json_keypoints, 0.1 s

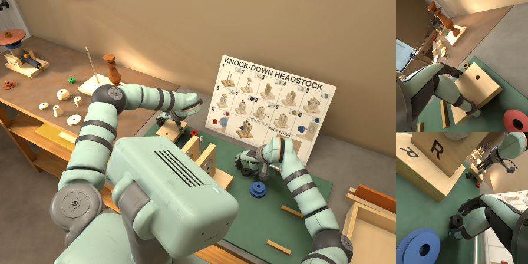R 537 11 40, 0 0 -100, 22 97 0, 44, tips 13 11 105, 20 68 105, 5 68 105. L 577 351 50, 0 0 -100, 0 -100 0, 81, tips 13 10 103, 20 -87 105, 5 -90 105. Base. Camera -63 -168 908, 58 36 -74, 49 -87 -3
{"right": {"points": [536.7, 11.1, 159.9, 529.6, -20.3, 40.0, 543.9, 42.0, 39.9], "thumb": [12.9, 11.2, 104.6], "index": [20.0, 67.6, 105.2], "middle": [4.8, 67.7, 105.3]}, "left": {"points": [577.7, 351.1, 169.6, 577.6, 300.4, 49.7, 577.2, 401.0, 49.4], "thumb": [13.2, 10.3, 103.3], "index": [19.8, -87.5, 104.9], "middle": [5.2, -89.7, 105.0]}, "base": [0.0, 0.0, 0.000]}

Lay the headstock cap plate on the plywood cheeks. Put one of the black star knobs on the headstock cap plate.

{"right": {"points": [536.5, 11.3, 154.3, 529.3, -20.1, 34.4, 543.7, 42.3, 34.3], "thumb": [12.8, 10.3, 104.5], "index": [20.0, 67.8, 105.2], "middle": [4.9, 67.5, 105.3]}, "left": {"points": [577.7, 351.6, 168.8, 577.6, 300.9, 48.9, 577.4, 401.5, 48.6], "thumb": [13.3, 10.8, 103.4], "index": [19.9, -89.7, 104.7], "middle": [5.3, -90.0, 105.1]}, "base": [0.0, -0.2, 0.000]}
